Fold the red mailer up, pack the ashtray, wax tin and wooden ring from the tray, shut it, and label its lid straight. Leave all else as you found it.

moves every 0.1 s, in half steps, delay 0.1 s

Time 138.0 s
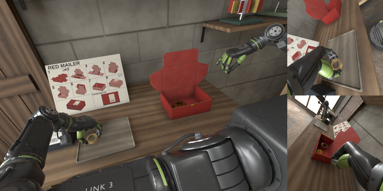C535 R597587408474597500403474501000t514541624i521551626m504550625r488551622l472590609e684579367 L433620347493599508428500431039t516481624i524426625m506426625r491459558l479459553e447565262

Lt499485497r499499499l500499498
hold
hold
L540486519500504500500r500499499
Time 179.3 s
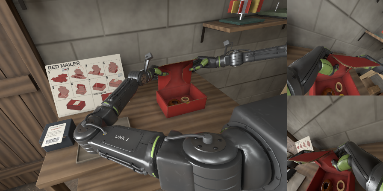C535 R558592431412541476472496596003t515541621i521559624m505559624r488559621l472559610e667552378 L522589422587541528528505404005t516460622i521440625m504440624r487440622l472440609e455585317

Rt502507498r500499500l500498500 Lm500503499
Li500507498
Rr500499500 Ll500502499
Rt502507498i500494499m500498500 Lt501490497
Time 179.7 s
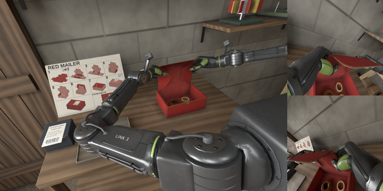C535 R558592431412541476472496596002t515541622i520558624m504558624r488558621l472557610e667552378 L523589422587541528528505404005t515461622i521441625m504440624r487440622l472441609e455585317

Rr500499500 Lt501494498i500504498m500502499r500501500l500501500
Lt500499500i500501500m500501500r500501500l500499500
Rt502508497i500493498m500497499l500499500 Lt500502500i500498500m500498500r500498500l500498500
Rt502509497r500499500 Lt500503500i500497500m500496500r500497500l500496500
Rm500497499 Lm500497500r500497500
Rt502508498i500494498 Lr500498500
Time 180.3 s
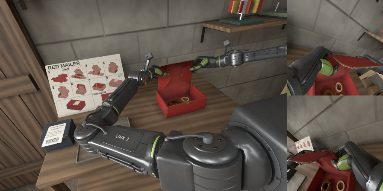C535 R558592431412541476472496596001t515541622i521557625m504557624r488557621l472556610e667552378 L523589422587541528528505404012t515464623i521438625m504437625r487438622l472438609e456585317

Rt501504499i500496499m500498500l501499500 L497498497
L491498495
Rt501506498i500495499m500497499l500498500 L485498494
L483498495
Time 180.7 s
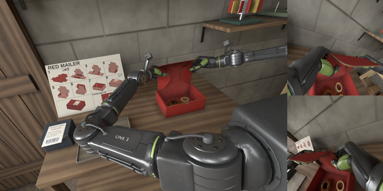C535 R558592431412541476472496596002t515540623i521558625m504557625r488557621l473555610e667553378 L521589421587541528528504404014t515465623i521437625m504437625r487437622l472437609e455585316

L485498496t501498499
hold
Lt500497499
Lt500497499i499500500
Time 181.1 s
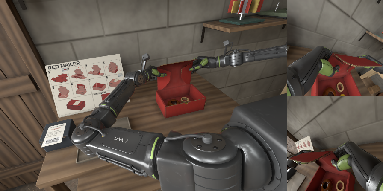C535 R558592431412541476472496596002t515540623i521557625m504557625r488557621l472554610e667553378 L519589421587541528528504404014t515465623i521437625m504437625r487437622l472437609e455585315

Lt500505502i500498501m500504501r500506500l500506500
hold
Lm500505500r500501500l500502500
Lm500506500l501498500
Lm500506500
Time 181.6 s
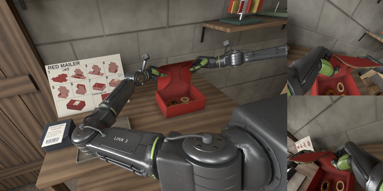C535 R558592431412541476472496596002t515540623i521557625m504557625r488557621l472554610e667553378 L519589421587541528528505404018t515471625i521435626m504440626r487440622l472441610e455585315

Lt500494499i500504499m500501499r501501499l500501500
L503498497t501486496i500507498m500502498
Lt501480494i500510497m500503497r500503499
Lt501484495m500505497r500501500l500502499
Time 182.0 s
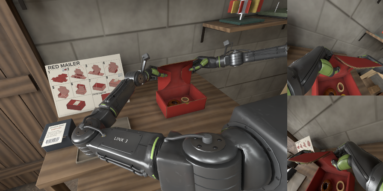C535 R558592431412541476472496596002t515540623i521557625m504557625r488557621l472554610e667553378 L519589421587541528528504404010t515466623i521440624m504441626r488440621l472441610e455585315

R501498496500502500500 L500496500500502500500t501491497i500506498m501507497
R503500490504504501500 L502498499504504501500m501507497r500501500e501500502
R504504485512502503500 L505502491510504501500e498504493
R504508478517500505500t501508498i499494498r500499500 L505504481517502505500
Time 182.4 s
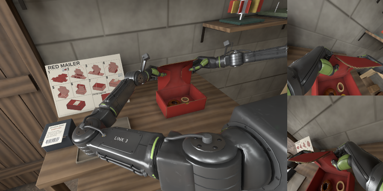C535 R558592430411541479474493596002t515540623i521557625m504557625r488557621l472554610e670557378 L519589421587541527527507404004t516462622i521442624m505443625r488441621l472442609e454585315

R506512471525500507500t501509497i499493498m500497499 L507510473525500507500t500491497r500501500
R510516465529500508500t501510496i499492497m500496498 L511514466529500508500
R511522461531500508500t500510496r500498499 L513520462531500508500
R510526463533500509500i500491496m500495498 L512526464533500509500
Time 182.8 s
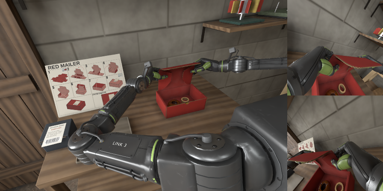C535 R560593424409539486474474593001t517541622i521557625m504557625r488557622l472554610e677577374 L521590415585539535526527407004t516462622i521442624m505443625r488442621l472442609e452588308

R510532465533500509500i500491497 L512530464533500509500
R511538468533500509500 L511534466531500509500
R510542472533502509500 L510540470531500509500m500507497r500502499
R508546477533502509500 L509542475531500508500
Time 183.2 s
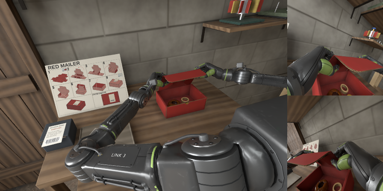C535 R562597417406535495476449583001t517541623i522557625m504558625r488558622l472554610e679601364 L523595407583535544523551417004t517462623i521443623m505443625r487441621l473441609e453597300

R507546483529502508500t498511496i499493498 L509544482529500508500
R507540489523502506500 L508536486523500506500i500501500m500506498l501502500
R505526495i499496499 L506522493512500503500t501488496
R502514501502500501500 Li500501500m500504498
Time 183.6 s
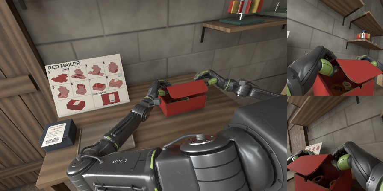C535 R563604413405530502480432571002t515539623i522555625m504558625r488561622l472554610e675617354 L524601403581530551519568430005t515465623i521445623m505444625r487440622l473439609e454600298

L501506502r501503499l500503499
Ll499503499
Rt500508498i500497499m500496499r500496499l500499500 Lt502482494i499504499m500506498r501504498
R503508505t500501500i500499500m500499500r500499500l500499500 Lt503477491i499506498m500507497
Rt500498500i500502500m500502500r500502500l500502500 Lt503476491m500508497
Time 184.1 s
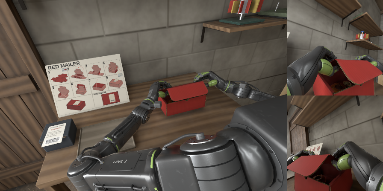C535 R563604413405530502480431570003t515539624i521555625m504558626r488561623l472554610e675617354 L524602403581530551519569430005t514465623i521446623m505443625r488440621l473439609e454600298

R505506505t500497500i500503500m500503500r500503500l500504500 Li500506498m500509497
Rt500501499i500500499m500500499r500500499l500502500 Lt504476491
R503504503t500500499i500501499m500500499r500500499l500503500 Li500507497
R510502503t500495500i500507500m500504499r500504499l500509500 Lm500509496
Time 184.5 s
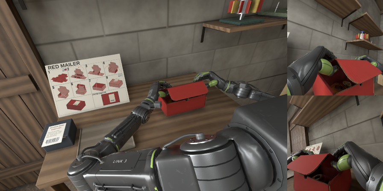C535 R564605413405530502480432570010t515535624i522558625m504562626r488565623l472557610e675617354 L524602403581529551519569430004t515464624i521447623m504443626r488440621l473439609e454600298

R526500505t500492500i499509500m500505499l501508500 Lt504477490
R541498509t500491500i499509500m500506499r500504499l501510500
R553496512t501494500i500504500m500504499r500500499
R555494511t500498500i500501500m500501500l500505500
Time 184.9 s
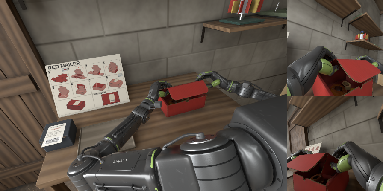C535 R570605415405530502480432571026t515527624i521568625m504568625r488569622l473566610e680614351 L525601403581529551519569430004t515464624i521446623m504443625r488440621l473439609e454600298

R552488506502500499500r500499500
R538478496505500495500t500501500m500501500r500497500l500499500
R516462480509498490500t501509498i500496499m500499499
R494448463512496487500t500503500i500496500m500496500r500495500l500495500
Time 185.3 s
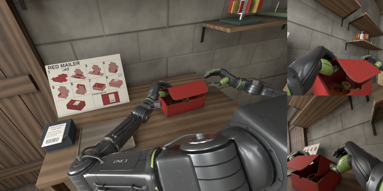C535 R580602415405532503479431569027t515526624i521568625m504569625r488567621l473569610e687607349 L525601403581529551519569430004t515464624i521446623m504443625r488440621l473439609e454600298

R480438453517496484500t500502501m500496501
R471442448519496483500t500499502i500497501m500495501r500495500l500495500
R460454448518496480500t500502501i500496500m500495500
R452464447520496481500t500504500i500495500m500495500r500496500l500496500
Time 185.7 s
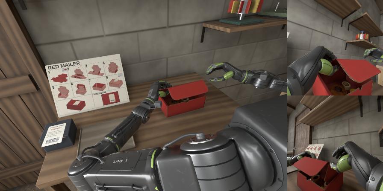C535 R575590405410543505468426559019t515530625i521563626m504564626r488562621l473564610e691593354 L525601403581529551519569430004t515464624i521446623m504443625r488440621l473439609e454600298

R440480448522496479500t500505500i500496500m500495500
R424494444523494475500t500506498i500497499m500499499r500497500l500497499
R416502442524494473500t500502500i500498500m500497500
R415506441524496473500t500505498i500497499m500498499r500494500l500495500
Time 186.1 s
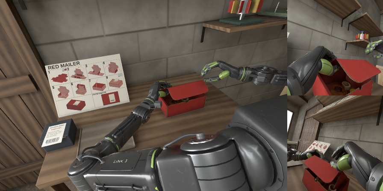C535 R561587394418556510453424545008t515536624i521558625m504559625r488558621l473560609e685580367 L524601403581529551519569430004t515464624i521446623m504443625r488440621l473439609e454600298

R415508441526496474500t500499501i500499501m500499501r500498500l500498500
R416510442526494474500t500503500i500496500m500495500r500495500l500495500
R428512447521494477500t500501501r500496500l500496500
R441518459517496482500t500504501i500494500m500495500 Lt504478491l498503499
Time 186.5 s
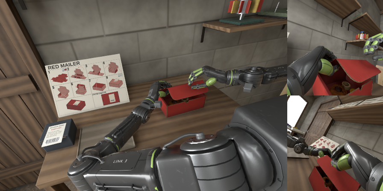C535 R544590381430568519438428529003t515537624i521555625m504556625r487554622l472556609e666572381 L524601403581529551519569430004t515464624i521446623m504443625r488440621l473439609e454600298

R463532475511498489500t500504500m500496500e446502524
R486542490t500505500e475524508
R499532498t500508497i500495498m500497499
Rt501517494i499490496m500495498
